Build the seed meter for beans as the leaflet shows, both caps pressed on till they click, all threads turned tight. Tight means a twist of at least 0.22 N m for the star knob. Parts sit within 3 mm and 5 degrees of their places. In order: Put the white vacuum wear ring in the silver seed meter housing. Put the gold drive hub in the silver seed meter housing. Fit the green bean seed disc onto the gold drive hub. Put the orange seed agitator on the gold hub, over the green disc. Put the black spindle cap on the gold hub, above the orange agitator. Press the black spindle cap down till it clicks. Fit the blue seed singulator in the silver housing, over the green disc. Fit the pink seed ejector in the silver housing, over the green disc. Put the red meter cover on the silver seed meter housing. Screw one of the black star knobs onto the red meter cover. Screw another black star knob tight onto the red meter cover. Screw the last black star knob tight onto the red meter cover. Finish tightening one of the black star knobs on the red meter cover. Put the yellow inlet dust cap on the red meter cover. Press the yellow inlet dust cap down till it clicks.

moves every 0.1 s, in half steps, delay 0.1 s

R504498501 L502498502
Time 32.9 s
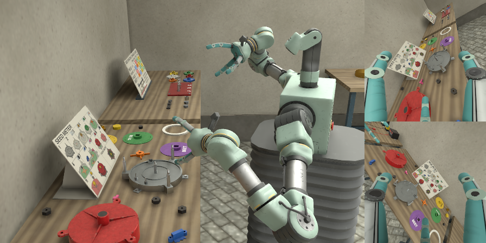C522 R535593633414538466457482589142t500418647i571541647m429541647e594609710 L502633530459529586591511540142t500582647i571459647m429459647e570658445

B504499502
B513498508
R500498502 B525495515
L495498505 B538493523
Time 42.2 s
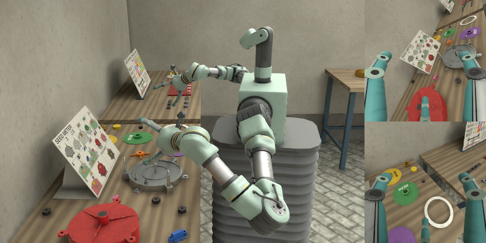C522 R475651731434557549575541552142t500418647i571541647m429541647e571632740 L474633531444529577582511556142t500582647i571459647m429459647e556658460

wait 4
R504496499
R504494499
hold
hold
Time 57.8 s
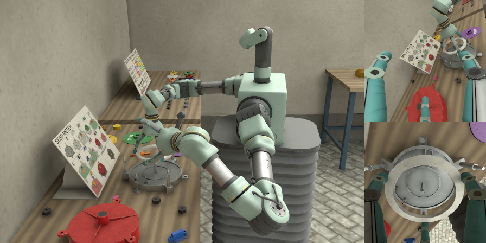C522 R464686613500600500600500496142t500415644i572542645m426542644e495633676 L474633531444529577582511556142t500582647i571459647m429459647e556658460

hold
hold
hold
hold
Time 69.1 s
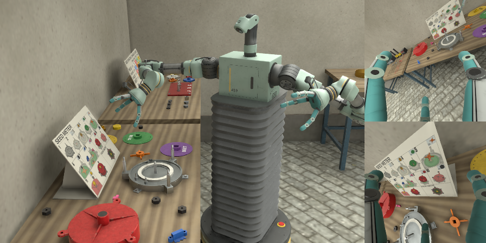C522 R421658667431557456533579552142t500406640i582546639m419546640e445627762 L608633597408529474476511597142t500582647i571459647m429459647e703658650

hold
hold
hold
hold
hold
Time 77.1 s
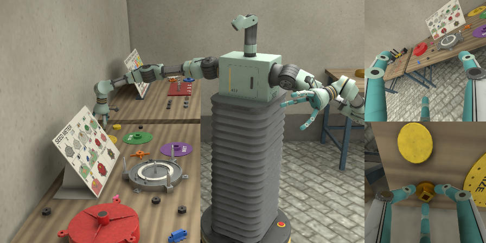C522 R372710755486599501454495411042t500471647i525515647m475514646e447634766 L608633597408529474476511597142t500582647i571459647m429459647e703658650

Rt500512500i489493499m510494500
Rt500503498i496497498m502499499
Rt500508495i490492494m509495495
Rt500513493i484489490m515492491
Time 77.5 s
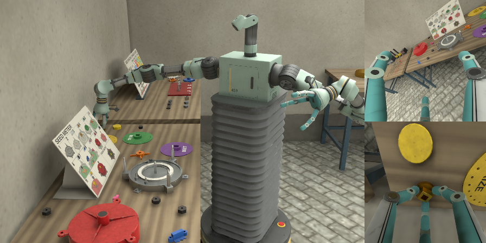C522 R372710756486599501454495411031t500476648i520513648m480511648e447634766 L608633597408529474476511597142t500582647i571459647m429459647e703658650

Rt500515493i483488490m516491491
hold
hold
R502472498m514494493
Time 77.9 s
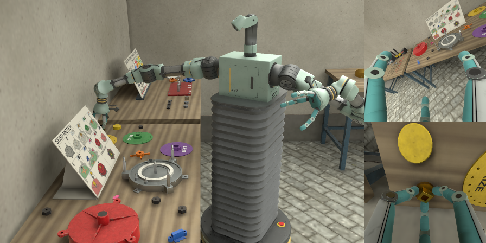C522 R372710756487599501454495411029t500477647i520514647m482508645e447634766 L608633597408529474476511597142t500582647i571459647m429459647e703658650

R505444493500498502500
R523418468500496502500
R542406439500492500500t500507497i484492492
R564412411500490500500
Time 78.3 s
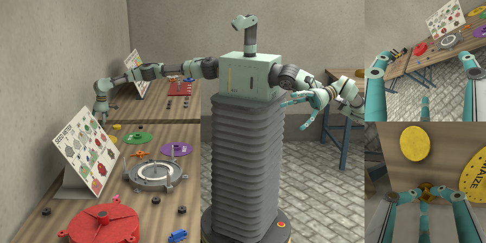C522 R373703753486599501455495411020t500484644i518510646m484506644e449629771 L607633597408529474476511597142t500582647i571459647m429459647e703658650

R576426391500490500500
R581442377500490500500i484493492
R584454372500488498500m513497494
R584458370500488498500
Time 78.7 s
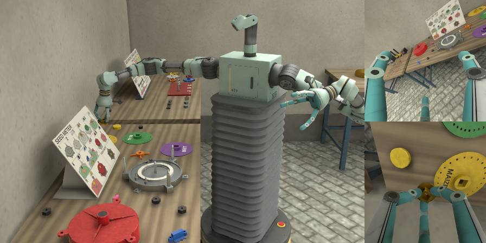C522 R384693737486599501460495409020t500484644i518510646m484506644e450626775 L608633597408529474476511597142t500582647i571459647m429459647e703658650

R586462370500488498500
R586464370500488498500
R588468370498488498500
R589472369498488498500
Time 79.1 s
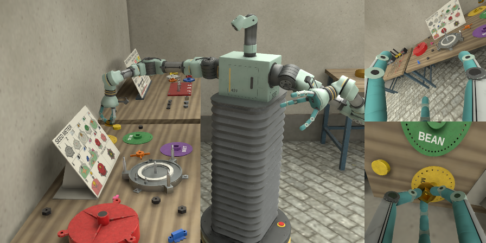C522 R396688718487599501465496406020t500484644i518510646m484506644e448626771 L608633597408529474476511597142t500582647i571459647m429459647e703658650

R589476369498488498500e479504431
R589482369500488498500i483494492e479504420
R587486368500488498500e479500410
R587490368500490500500e481504400
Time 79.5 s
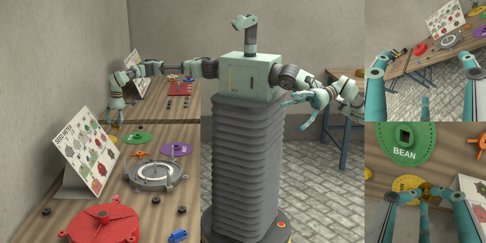C522 R409685698488599499471496404020t500484644i518510646m484506644e445627760 L608633597408529474476511597142t500582647i571459647m429459647e703658650

R589492367500490500500
R589494367500488500500t500505498
R589494367498488498500m514497494
R587496368498488498500
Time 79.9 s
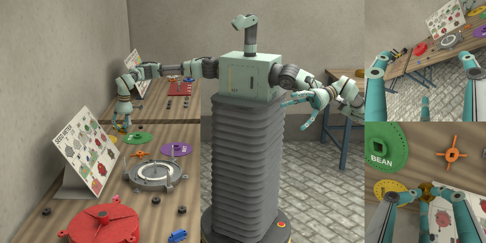C522 R422684678488599499477496403020t500484644i518510646m484506644e443628745 L608633597408529474476511597142t500582647i571459647m429459647e703658650

R587496368498488498500
R587496368500488498500i483494492
R587496368500488500500
R587494368498488500500
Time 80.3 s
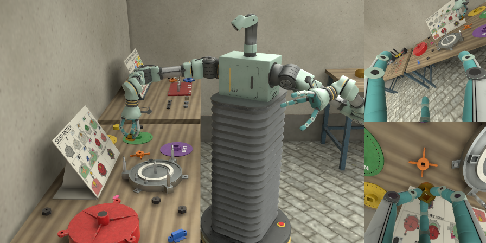C522 R434684657490599498483497402020t500484644i518511646m483506644e444628726 L608633597408529474476511597142t500582647i571459647m429459647e703658650

R589496369498488500500
R589496369498488500500m515497493
R589496369498490500500
R587496368498490500500
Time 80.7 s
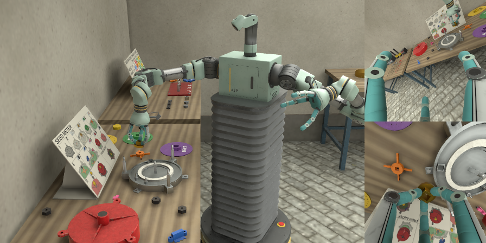C522 R447684637490599498489496401020t500484644i518511646m483506644e449628707 L608633597408529474476511597142t500582647i571459647m429459647e703658650

R586496372500490500500
R577496385500490500500
R565496405500490500500
R543496437
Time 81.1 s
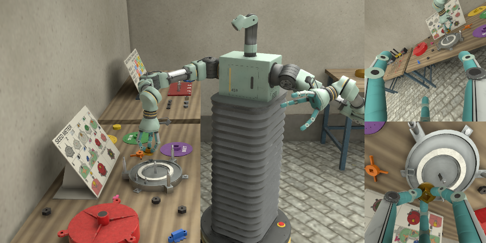C522 R460684618490600497494497400020t500484644i518511646m483506644e459628688 L608633597408529474476511597142t500582647i571459647m429459647e703658650

hold
Ri483494492
R502496500498500500500
Rm516497493
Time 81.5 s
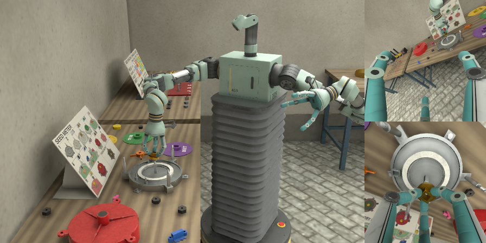C522 R464684612490599497496497400020t500484644i518511646m483506644e462628684 L608633597408529474476511597142t500582647i571459647m429459647e703658650

hold
Rm516498493
hold
R499496506
R497496506
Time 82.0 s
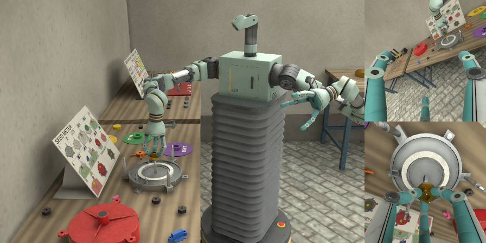C522 R464684611491599497496496400020t500484644i518511646m483506644e462628684 L608633597408529474476511597142t500582647i571459647m429459647e703658650

Rm516497492
hold
Rt500504498
hold
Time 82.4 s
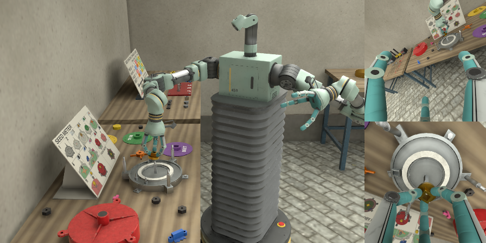C522 R464684612491599497496496400020t500484644i518511646m484506644e462628684 L608633597408529474476511597142t500582647i571459647m429459647e703658650

hold
R499502504506496491500m517497492
R499510506512492482500
R499518506515488474500
R499522504516488472500
R499524504512490480500
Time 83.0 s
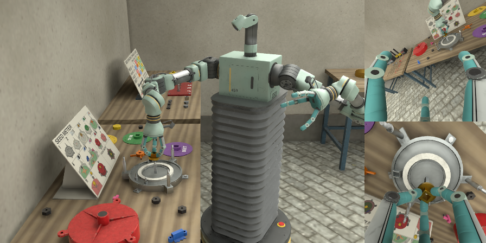C522 R464686612499600502500502400020t500484644i518511646m484506644e465630681 L608633597408529474476511597142t500582647i571459647m429459647e703658650

R499526504
R501526504
R499526504
R499528504
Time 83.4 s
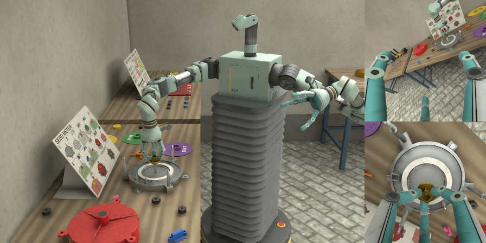C522 R464691612506600506503506400020t500484644i518511646m484506644e467632679 L608633597408529474476511597142t500582647i571459647m429459647e703658650

R499528504t499503499
R502520502
R499512504m518497491
hold
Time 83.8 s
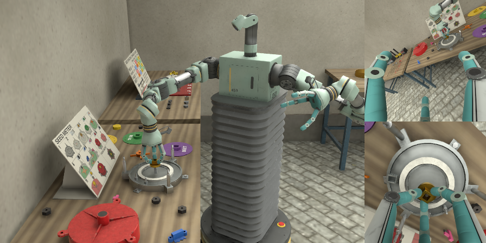C522 R464695612506600506503506400020t500484644i518511646m484506644e467634679 L608633597408529474476511597142t500582647i571459647m429459647e703658650

hold
hold
R499512504
R499526504i483495492
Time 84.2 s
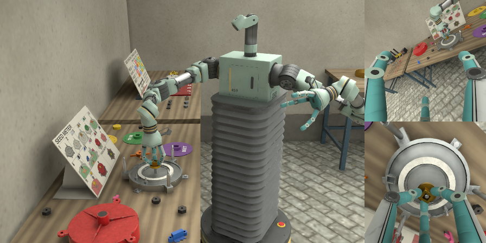C522 R464695612506600506503506400020t500484644i518511646m484507644e467635679 L608633597408529474476511597142t500582647i571459647m429459647e703658650

R499538504
R499540504m517498492
R499536504m517497492
R499528504i482495492
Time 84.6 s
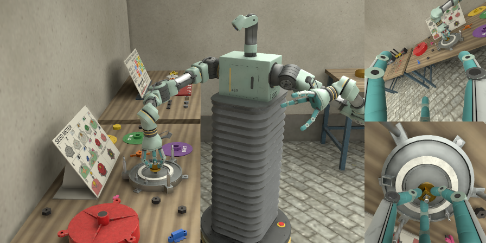C522 R464701612506600506503506400020t500484644i518511646m484507644e468638679 L608633597408529474476511597142t500582647i571459647m429459647e703658650

R499518504i483495492m518497491
Ri482495492
Rm517497492
hold
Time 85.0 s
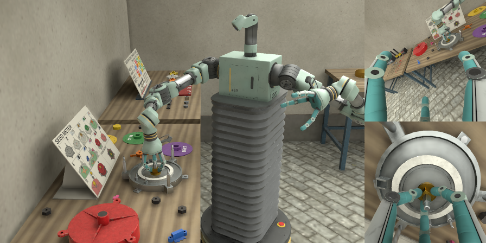C522 R464704612506600506503506400020t500484644i518511646m484507644e469640679 L608633597408529474476511597142t500582647i571459647m429459647e703658650

hold
Rt500501500i491498497m509499497
Rt500501500i499500500m501500500
Rt500498500i501501500m499501500
R501502504t500497500i502501500m498502500
Rt500496500i503502500m497502500
Rt500492501i506504500m493505501
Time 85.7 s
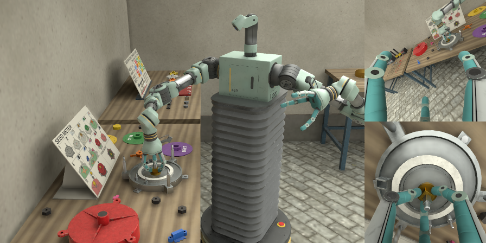C522 R464704612506600506503506400026t500481645i520512646m481508644e469640679 L608633597408529474476511597142t500582647i571459647m429459647e703658650

Rt500491501i507505501m491507502
Rt500492501i508505501m490509502
Rm490509503
Ri501500500m491509503
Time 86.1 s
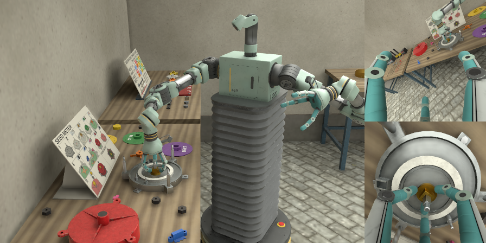C522 R464704612506600506503506400043t500471646i528517647m476513644e469640679 L608633597408529474476511597142t500582647i571459647m429459647e703658650

R498492502t500499501i498499500m491508503
R500474502498500502500i498498500m501499501
R502446502495500503500m504496500
R501418504493500507500m505495499
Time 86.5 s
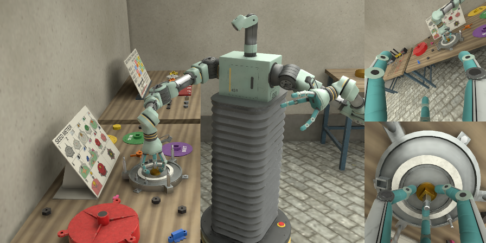C522 R464702612505600506503506400047t500470647i526515647m471518647e468639679 L608633597408529474476511597142t500582647i571459647m429459647e703658650

R501400504490500508500
R501394504490500508500
R501412506493500507500
R501442504
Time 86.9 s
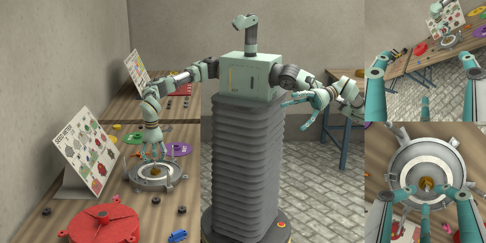C522 R464688612501600501503501400044t500470647i526515647m473515646e464631683 L608633597408529474476511597142t500582647i571459647m429459647e703658650

hold
hold
hold
hold
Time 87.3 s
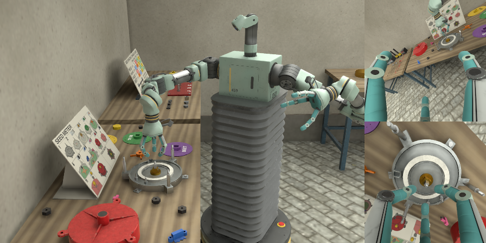C522 R464684612500600500503500400044t500470647i526515647m473515646e463629683 L608633597408529474476511597142t500582647i571459647m429459647e703658650

R488500520491500504500t500496500i503502500m497502500
R476502538484500511500t500489500i509505500m491505500
R459508563472500519500m492505500
R447508581464500526500
R443510593460500529500
